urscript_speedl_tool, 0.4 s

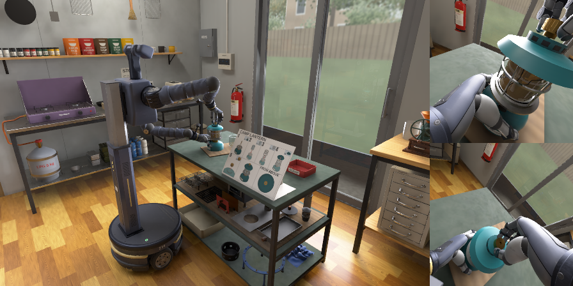R -7 544 1919, 0 100 -1, 56 1 83, 20, tips 15 31 124, 21 67 125, 4 64 125, -13 60 122, -28 62 109. L -17 717 1923, 77 57 -28, -34 0 -94, 96, tips 16 19 120, 21 -112 121, 4 -114 122, -13 -111 119, -28 -103 103. Base. Camera 1503, 0 35 94, 100 1 0

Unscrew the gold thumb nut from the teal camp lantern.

speedl(in_tool([-0.002, 0.001, 0.000, 0.00, -0.02, -1.03]), a=5) # right
rq_move(242) # right
set_thumb([0.004, -0.001, 0.000]) # right
set_index([-0.001, -0.004, 0.000]) # right
set_middle([-0.001, -0.002, -0.002]) # right
set_ring([0.000, 0.000, 0.000]) # right
set_little([0.000, 0.000, 0.000]) # right
speedl(in_tool([0.000, 0.000, 0.000, 0.00, 0.00, 0.00]), a=5) # left
rq_move(0) # left
set_thumb([0.000, 0.000, 0.000]) # left
set_index([0.000, 0.000, 0.000]) # left
set_middle([0.000, 0.000, 0.000]) # left
set_ring([0.000, 0.000, 0.000]) # left
set_little([0.000, 0.000, 0.000]) # left
set_base([0.000, 0.000, 0.000])
